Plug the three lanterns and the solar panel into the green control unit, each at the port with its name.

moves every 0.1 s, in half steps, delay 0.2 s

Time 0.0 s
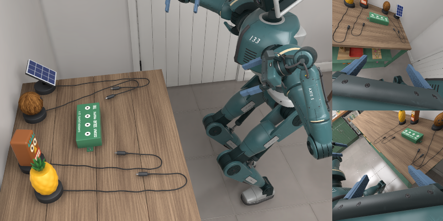C543 R519672580484566426406513532110e529692671 L569689490426561528519480596110e632720443

hold
B501501500
B502505499
B504511497
B506517496
B509522495
B511526494
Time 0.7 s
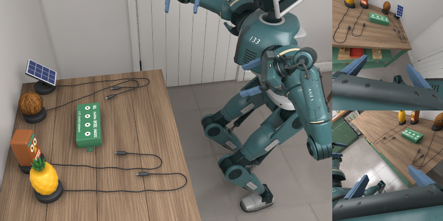C543 R519672579484565426406513532110e529692669 L569689488426561528519480596110e631720440

B512529493
B513532492
B514535492
B515537491
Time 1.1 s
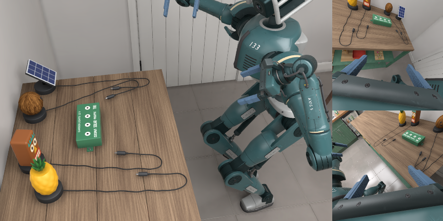C543 R517672569482566427407513534110e528692660 L565689477426561529521480596110e627720429

B515537491
B515537491
B514536492
B514534492
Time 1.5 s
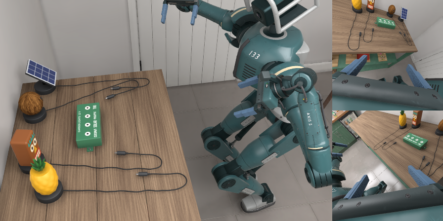C543 R514672555480566427408513536110e528692646 L560689462427561531523480595110e620720413

B513531492
B511528493
B509524494
B508520496
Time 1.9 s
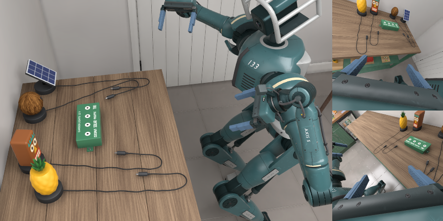C543 R511672542479566428408513538110e527692632 L555689448428561533526479594110e614720397

B506515497
B504509498
hold
hold
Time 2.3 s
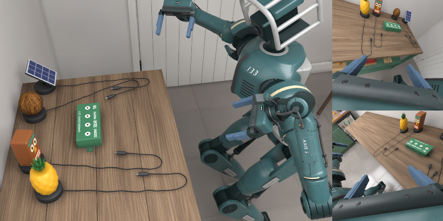C543 R509672534478566428409513540110e526692624 L552689439428561534527479594110e610720388

hold
hold
hold
hold
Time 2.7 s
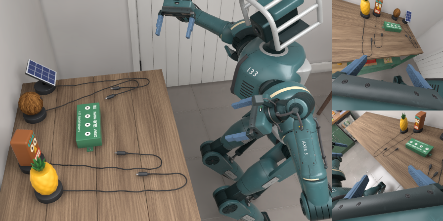C543 R509672534478566428409513540110e526692623 L551689439428561534527480594110e609720387

R488512504502506501494
R471528508504512502479
R446552515508522501500
R425570519511532500478
R415582521513534501500
